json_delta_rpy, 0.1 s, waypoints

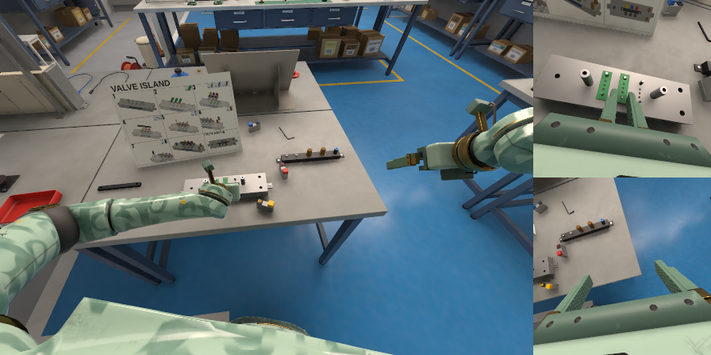R 511 -297 241, 54 12 -83, 20 -98 -1, 110. L 504 209 50, 68 18 -71, 25 -97 0, 17. Base. Camera 136 11 601, 61 9 -78, 15 -99 0

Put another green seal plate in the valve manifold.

{"right": {"position": {"x": 0.7, "y": 0.2, "z": 0.3}, "rotation": {"roll": 0.3, "pitch": -0.5, "yaw": 0.0}}, "left": {"position": {"x": -0.3, "y": 0.1, "z": -3.6}, "rotation": {"roll": -0.1, "pitch": -0.2, "yaw": 0.5}, "grip": 0.00}, "base": {"forward": -0.5, "left": 0.4, "turn_left": -0.1}}
